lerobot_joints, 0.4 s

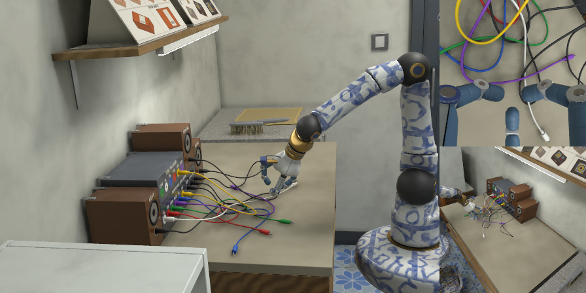R joints -76 -8 -57 127 -43 37 125, 484 42 63, 52 -15 -84, 16 -95 27, 24, tips 0 -20 133, 18 10 132, -18 10 132. Torso joints 380. Base. Camera 76 1474 687, 35 -89 -30, -93 -34 -8
{"j1.pos": -76.5, "j2.pos": -8.0, "j3.pos": -57.3, "j4.pos": 126.8, "j5.pos": -43.2, "j6.pos": 36.8, "j7.pos": 125.0, "grip.pos": 17, "thumb_x.pos": 0.0, "thumb_y.pos": -20.0, "thumb_z.pos": 132.8, "index_x.pos": 17.6, "index_y.pos": 10.4, "index_z.pos": 132.4, "middle_x.pos": -17.7, "middle_y.pos": 9.7, "middle_z.pos": 132.0, "t1.pos": 380.3, "forward.pos": 0.0, "left.pos": 0.0, "turn_left.pos": 0.0}

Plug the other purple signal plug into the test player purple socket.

{"j1.pos": -76.5, "j2.pos": -7.9, "j3.pos": -57.2, "j4.pos": 126.4, "j5.pos": -43.0, "j6.pos": 37.2, "j7.pos": 124.8, "grip.pos": 17, "thumb_x.pos": 0.0, "thumb_y.pos": -19.9, "thumb_z.pos": 132.9, "index_x.pos": 17.7, "index_y.pos": 10.5, "index_z.pos": 132.4, "middle_x.pos": -17.6, "middle_y.pos": 9.5, "middle_z.pos": 132.1, "t1.pos": 380.3, "forward.pos": 0.1, "left.pos": 0.0, "turn_left.pos": 0.0}
